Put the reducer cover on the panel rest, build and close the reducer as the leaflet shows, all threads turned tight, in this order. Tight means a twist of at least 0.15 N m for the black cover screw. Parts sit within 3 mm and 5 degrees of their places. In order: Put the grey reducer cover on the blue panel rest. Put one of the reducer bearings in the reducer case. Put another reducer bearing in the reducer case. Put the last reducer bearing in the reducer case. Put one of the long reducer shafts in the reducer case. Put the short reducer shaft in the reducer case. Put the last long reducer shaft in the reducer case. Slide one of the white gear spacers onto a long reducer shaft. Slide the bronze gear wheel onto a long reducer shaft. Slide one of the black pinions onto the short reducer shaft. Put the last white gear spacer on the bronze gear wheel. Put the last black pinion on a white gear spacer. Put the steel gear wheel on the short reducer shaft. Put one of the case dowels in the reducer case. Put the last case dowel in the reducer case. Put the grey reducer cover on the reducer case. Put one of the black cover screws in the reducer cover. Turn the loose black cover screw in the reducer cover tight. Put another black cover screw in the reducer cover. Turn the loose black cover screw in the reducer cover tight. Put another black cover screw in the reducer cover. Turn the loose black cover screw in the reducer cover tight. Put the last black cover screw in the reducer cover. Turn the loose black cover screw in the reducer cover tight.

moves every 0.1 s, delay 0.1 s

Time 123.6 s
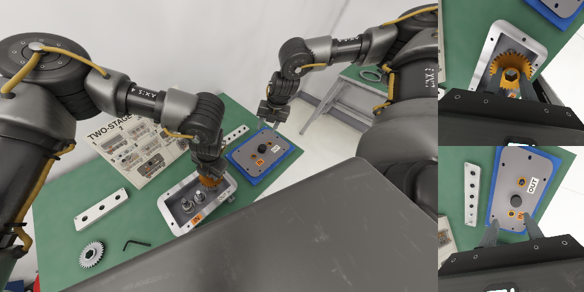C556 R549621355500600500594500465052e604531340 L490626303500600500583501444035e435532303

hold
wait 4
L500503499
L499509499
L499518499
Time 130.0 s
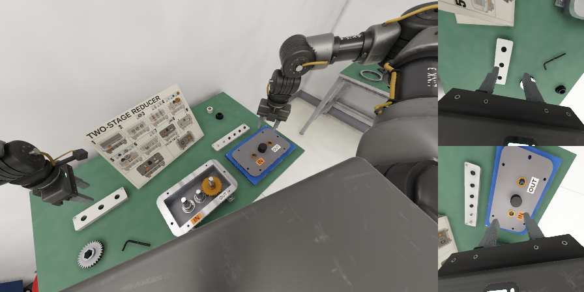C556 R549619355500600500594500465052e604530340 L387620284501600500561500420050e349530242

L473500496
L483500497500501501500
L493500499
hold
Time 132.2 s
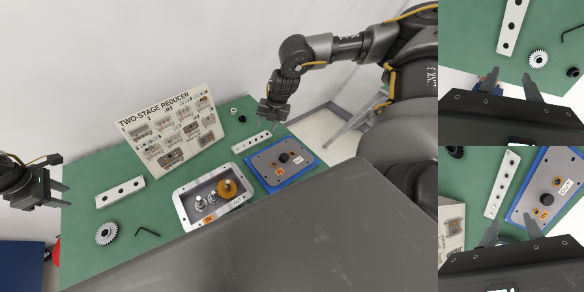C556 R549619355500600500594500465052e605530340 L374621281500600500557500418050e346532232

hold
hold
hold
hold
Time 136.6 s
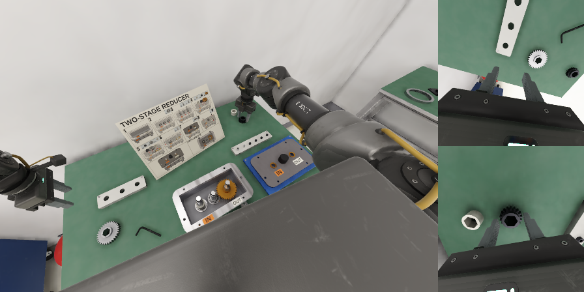C556 R535661411500600500576500435052e544568352 L374622282500600500557500418050e345533233

hold
hold
R499500500500500500460
R499500500500500500460
R500500500500500500460
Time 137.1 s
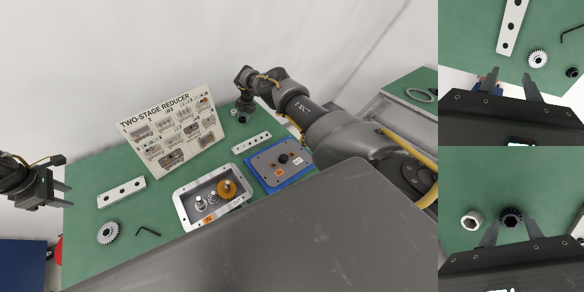C556 R535661411500600500576500435051e544569352 L374622282500600500557500418050e345533233

R501500500500500500464
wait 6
R501500500
hold
hold
hold
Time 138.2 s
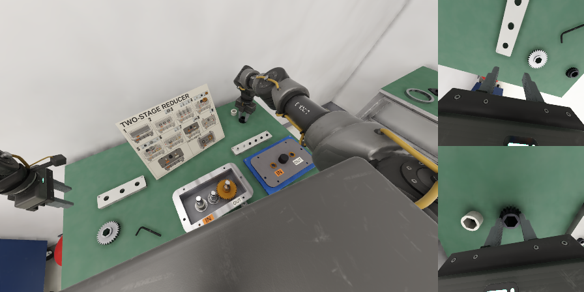C556 R535661412500600500576500435035e544569352 L374622282500600500557500418050e345533233

R501497500
R500493500
R499486500
R499481497
R497476492
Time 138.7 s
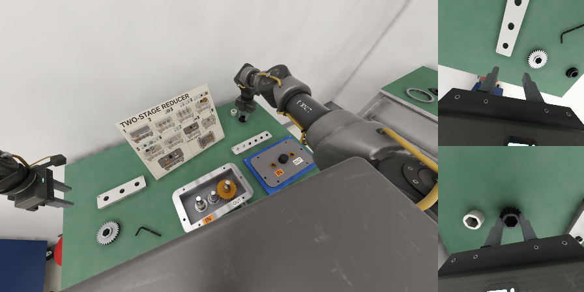C556 R535658411500600500576500435035e545566352 L374622282500600500557500418050e345533232

R492474485500501500500
R486475475
R480477466
R474481456499501500500
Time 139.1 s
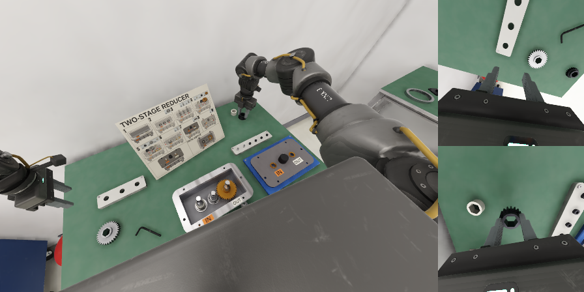C556 R532649406500600501576500435035e557555354 L374622282500600500557500418050e345533233

R469485449e519486499 Le500499500
R467488445499502500500e511490499 Le500498500
R466489442e502488500 Le500497500
R466489442499502501500e494487501 Le500499500
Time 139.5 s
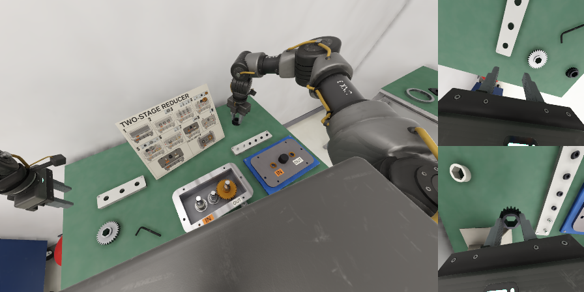C556 R520642387500600501575500433035e566549354 L374622282500600500557500418050e345532233

R468490441499502500500e488489501
R470490440499502500500e483487501
R474490439e477486500
R478489438499502500500e477487500
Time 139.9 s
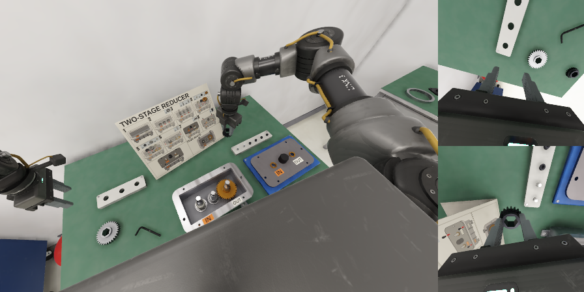C556 R507637363500600501573501432035e562544354 L374622282500600500557500418050e345532233

R483490436e476492500
R485489435499502500500e469484498
R489490434e463483496
R490490433498502499500e459488495
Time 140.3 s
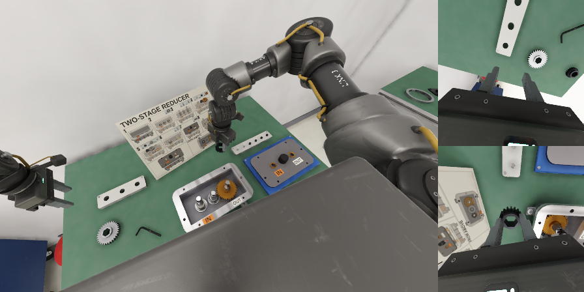C556 R499633338499600502571502430035e552539354 L374622282500600500557500418050e345532233

R491490433498502499500e453491492
R491491436499502499500
R491491440e442486482
R493492450499501499500e446480477
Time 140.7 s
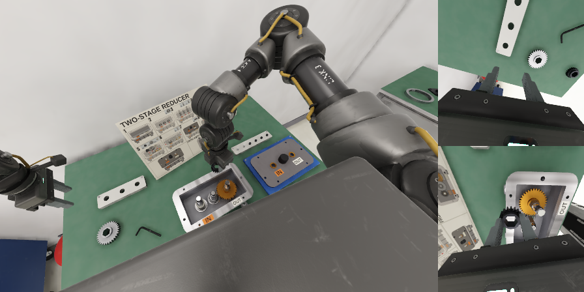C556 R495629311499600501570501428035e533534351 L374622282500600500557500418050e345532233

R495494460499501499500e457483480
R497496471e469491484
R498498482499501500500
R500499492
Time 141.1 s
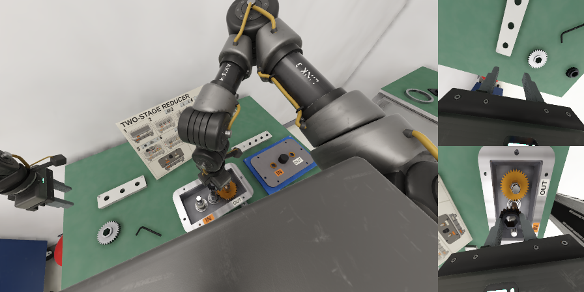C556 R493626295500600501569501427035e515528343 L374623282500600500557500418050e346532233

hold
hold
hold
hold
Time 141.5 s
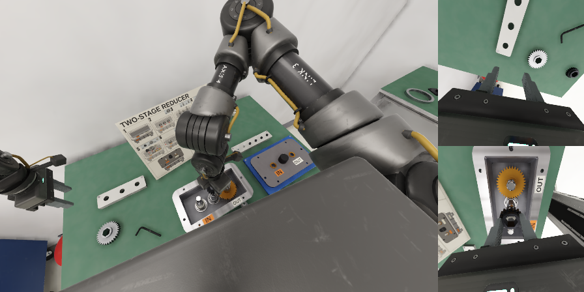C556 R493626292500600500568500427035e513528342 L374622282500600500557500418050e345532233

hold
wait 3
R499504499
R499510499
R499519499
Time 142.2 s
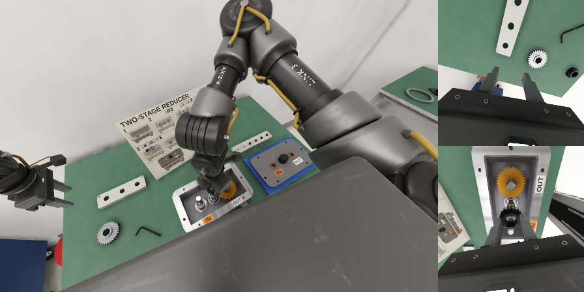C556 R493627292500600500568500427035e512528342 L374622282500600500557500418050e345532233

R499526499
R499529500
R500528500
R501523500
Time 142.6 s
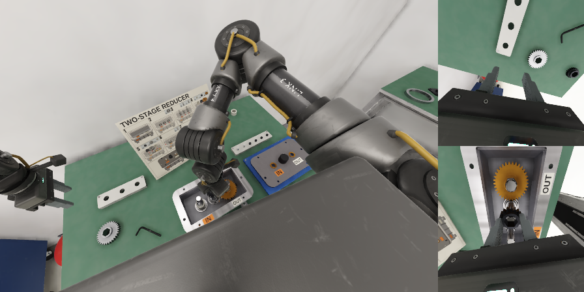C556 R492638292500600500568500427035e510539342 L374622282500600500557500418050e345532233

R501516500
R500509500
R500505500
hold
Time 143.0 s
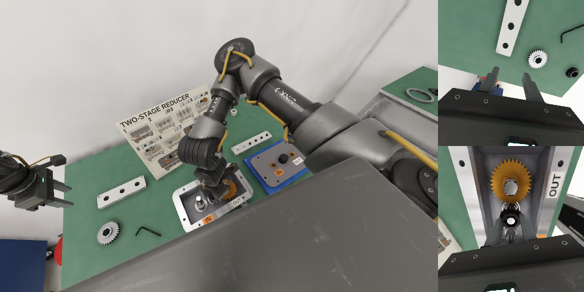C556 R492644292500600500568500427035e510547343 L374622282500600500557500418050e345532233

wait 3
R500501500
R500503500
R500507500
R500510500
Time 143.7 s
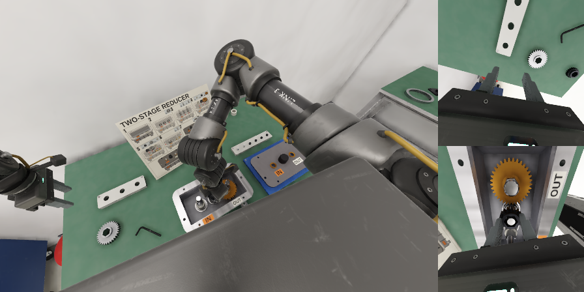C556 R492645292500600500568500427035e510548343 L374622282500600500557500418050e345532233

R501513500
R501514500
R500513500
R500512500e498507498
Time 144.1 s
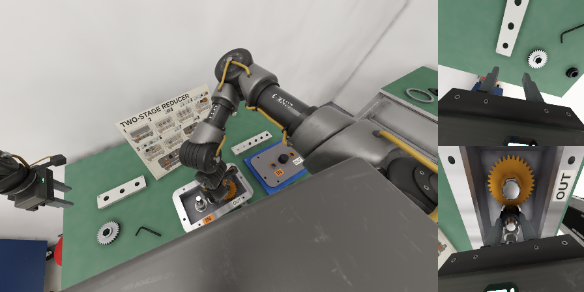C556 R492650292500600500568500427035e511554343 L374622282500600500557500418050e345532233

R500509500e497504497
R500505500e499504498
hold
hold
